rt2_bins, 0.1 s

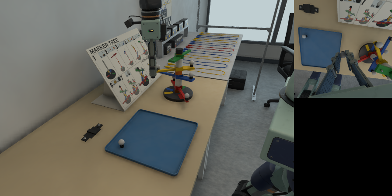R 515 -38 201, 0 0 -100, 56 -83 0, 19. Base. Camera 97 516 491, 54 -66 -51, -79 -61 -5

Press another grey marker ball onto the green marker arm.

0 127 109 140 128 128 137 234 128 128 128
